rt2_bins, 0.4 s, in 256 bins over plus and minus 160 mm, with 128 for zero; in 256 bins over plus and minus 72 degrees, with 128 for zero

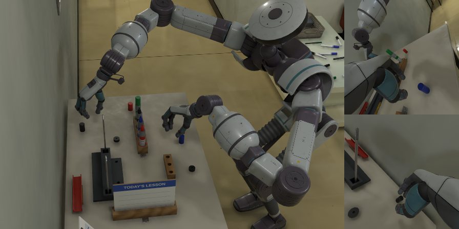R 921 -207 111, 0 0 -100, 100 5 0, 32, tips 22 32 153, 33 84 155, 9 84 155. L 622 21 90, 28 -4 -96, -40 90 -15, 32, tips 21 -32 154, 34 -84 155, 9 -84 155. Base. Camera 1307 1384 1384, -35 -70 -62, -91 41 4

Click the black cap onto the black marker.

0 148 107 113 127 128 140 188 128 128 128 128 128 128 128 128 128 109 128 127 129 146 150 187 128 128 128 128 128 128 128 128 128 128 128 128
